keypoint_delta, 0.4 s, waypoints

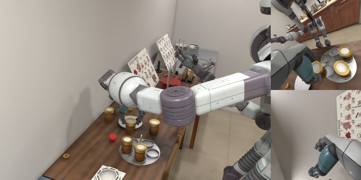R 353 474 1560, -45 -71 -54, -76 -1 64, 80, tips 21 7 153, 33 108 155, 9 108 155. L 27 724 1132, -1 100 2, -98 -1 -20, 49, tips 22 -23 153, 34 -92 155, 8 -93 154. Base. Camera 862, 3 43 90, 100 -7 0

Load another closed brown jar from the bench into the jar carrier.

R500499500497500502504500497t499500500i500499500m500501500 L516507486516501508490500486t502474495i499513498m500514496 B500500500
